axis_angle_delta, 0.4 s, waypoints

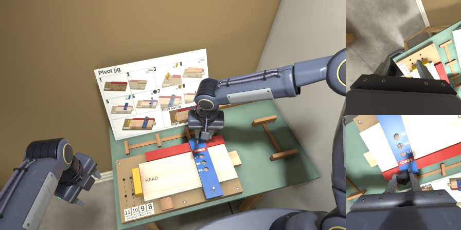R 448 9 979, 0 0 -100, 28 96 -1, 33. L 330 395 1040, 0 0 -100, 81 -59 0, 73. Base. Camera 81 177 1673, 57 -10 -82, -23 -97 -4

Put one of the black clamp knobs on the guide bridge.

right position: -1.0 1.7 -0.8; rotation: 0.00 0.00 1.00 29.8; gripper: 0.0
left position: 0.0 0.0 0.0
base: 0.0 0.0 0.0
